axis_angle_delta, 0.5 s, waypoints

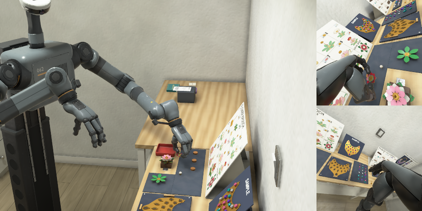R 540 -239 356, 0 0 -100, 100 0 0, 96, tips 17 -13 122, 29 106 123, 6 107 125, -18 107 121. L 617 264 62, -1 1 -100, -95 32 1, 13, tips 17 -25 108, 26 -66 110, 6 -44 69, -13 -41 61. Base. Camera 1413 -1120 967, -51 77 -38, 84 55 -2

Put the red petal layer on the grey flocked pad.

right position: 0.0 0.0 0.0
left position: 6.4 1.0 -4.0; rotation: 0.04 -0.89 0.45 0.3; gripper: 1.0; thumb: 0.1 -0.2 -0.1; index: 0.0 0.4 -0.1; middle: 0.0 0.0 0.0; ring: 0.0 0.0 0.0
base: 0.0 0.0 0.0
